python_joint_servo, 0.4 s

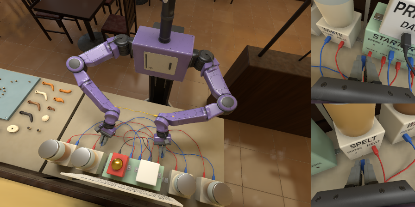R joints 85 50 69 106 -129 -76 -66, 600 -247 74, 68 -20 -71, -24 -97 5, 12. L joints 86 34 75 105 -116 -92 -57, 592 125 116, 68 19 -71, 21 -98 -5, 12. Torso joints 819. Base. Camera 745 72 993, -47 -6 -88, -21 98 5
right.servo_j([1.486, 0.877, 1.203, 1.855, -2.253, -1.320, -1.143])
right.gripper.move(0.012)
left.servo_j([1.508, 0.590, 1.302, 1.828, -2.031, -1.607, -0.993])
left.gripper.move(0.012)
torso.move(0.819)
base.move(0.000, 0.000, 0.000)

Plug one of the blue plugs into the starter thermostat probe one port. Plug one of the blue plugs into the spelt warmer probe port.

right.servo_j([1.491, 0.935, 1.157, 1.818, -2.397, -0.972, -1.391])
right.gripper.move(0.000)
left.servo_j([1.518, 0.647, 1.286, 1.801, -2.170, -1.274, -1.278])
left.gripper.move(0.000)
